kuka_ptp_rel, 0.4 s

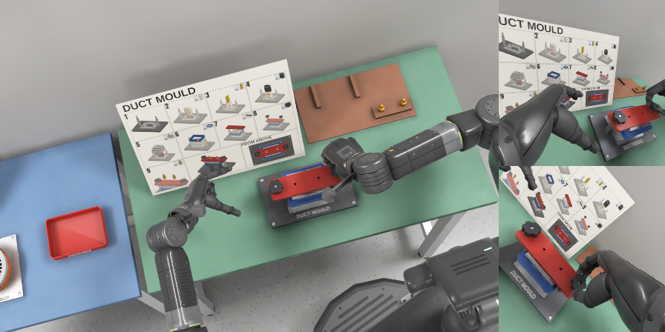R joints 66 33 -78 120 34 -95 81, 431 -81 124, 0 -1 -100, 100 -4 0, 26, tips 14 24 124, 23 65 125, 7 64 126, -10 43 56, -22 42 51. L joints 46 43 -41 81 100 -57 8, 531 164 142, -26 -70 -67, -94 34 0, 96, tips 15 11 123, 24 -102 125, 6 -105 125, -10 -40 66, -21 -39 59. Torso joints 365. Base. Camera 27 275 1641, 33 -11 -94, -56 -82 -10

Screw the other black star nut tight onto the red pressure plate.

R: PTP_REL {A1 -0.29, A2 1.85, A3 0.54, A4 1.23, A5 0.66, A6 1.62, A7 -1.15}
R: GRIP(29.0)
R: SET_thumb({thumb_x -1.4, thumb_y -18.9, thumb_z 3.9})
R: SET_index({index_x 0.5, index_y 6.4, index_z 1.4})
R: SET_middle({middle_x 0.8, middle_y 11.4, middle_z 4.3})
L: PTP_REL {A1 -0.10, A2 0.16, A3 0.02, A4 0.36, A5 -0.05, A6 0.10, A7 0.18}
L: GRIP(95.5)
